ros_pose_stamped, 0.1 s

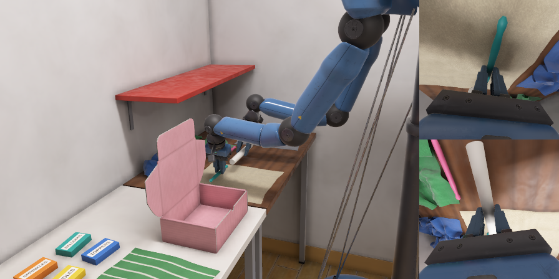R 560 -141 62, 27 1 -96, -96 -1 -27, 26. L 591 31 40, 8 -34 -94, 100 0 8, 13. Base. Camera -23 1369 642, 42 -86 -31, -90 -42 -5
right_pose: {position: {x: 0.5600, y: -0.1408, z: 0.0623}, orientation: {x: -0.703, y: 0.698, z: -0.094, w: 0.098}}
right_gripper: {position: 0.0258}
left_pose: {position: {x: 0.5908, y: 0.0307, z: 0.0403}, orientation: {x: 0.700, y: 0.692, z: -0.093, w: 0.151}}
left_gripper: {position: 0.0134}
base: {forward: 0.0000, left: 0.0000, turn_left: 0.000}

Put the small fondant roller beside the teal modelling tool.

right_pose: {position: {x: 0.5597, y: -0.1404, z: 0.0628}, orientation: {x: -0.703, y: 0.698, z: -0.095, w: 0.098}}
right_gripper: {position: 0.0010}
left_pose: {position: {x: 0.5897, y: 0.0237, z: 0.0300}, orientation: {x: 0.697, y: 0.695, z: -0.111, w: 0.132}}
left_gripper: {position: 0.0001}
base: {forward: -0.0001, left: 0.0001, turn_left: 0.000}
